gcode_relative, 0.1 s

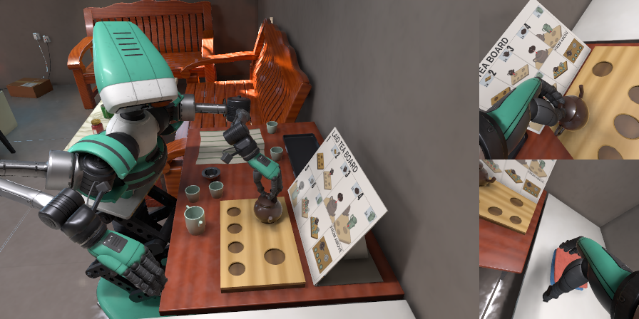R 310 -457 196, 0 1 -100, 100 0 0, 96, tips 15 -12 123, 21 106 124, 4 106 125, -13 107 122, -28 104 102. L 528 -36 120, 2 0 -100, -97 24 -2, 8, tips 15 -36 124, 21 -60 126, 3 -58 125, -12 -53 122, -27 -55 109. Base. Camera 660 -861 803, -21 81 -55, 97 23 -4

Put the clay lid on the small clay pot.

T2 G91 G1 X0.0 Y-0.2 Z-1.7 A0.0 B0.0 C0.0 S0.0
